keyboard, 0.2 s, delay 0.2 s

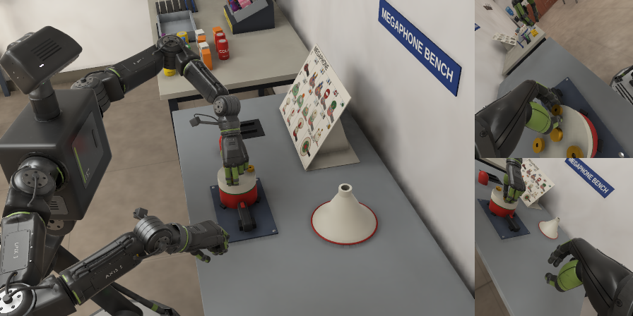R -141 961 929, 16 98 14, 77 -21 61, 19, tips 15 30 124, 24 64 125, 6 64 125, -10 40 66, -21 39 59. L -106 1046 1318, -1 100 1, -13 -1 99, 14, tips 16 -29 124, 23 -62 125, 5 -56 124, -10 -43 56, -22 -42 51. Base. Camera 1163, -5 59 80, 100 8 0

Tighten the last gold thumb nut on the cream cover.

R> s1 L> k1 e13 x14 thumb -1 0 0 index 0 4 -1 middle 0 1 -1
